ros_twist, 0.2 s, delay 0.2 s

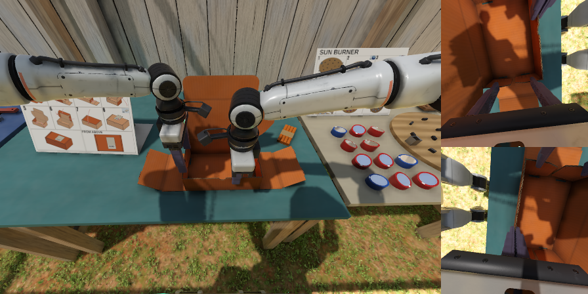R 408 -48 70, 1 0 -100, 100 2 1, 2. L 482 118 87, 2 0 -100, -100 -1 -2, 87. Base. Head 0 48. Camera 146 0 507, 67 0 -74, 0 -100 0

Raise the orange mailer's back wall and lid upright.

right_twist: {linear: {x: -0.004, y: -0.002, z: -0.032}, angular: {x: -0.02, y: 0.04, z: -0.08}}
right_gripper: {position: 0.039}
left_twist: {linear: {x: 0.000, y: 0.000, z: 0.000}, angular: {x: 0.00, y: 0.00, z: 0.00}}
left_gripper: {position: 0.088}
cmd_vel: {linear: {x: 0.000, y: 0.000}, angular: {z: 0.00}}
head: {pan: 0.00, tilt: 0.00}
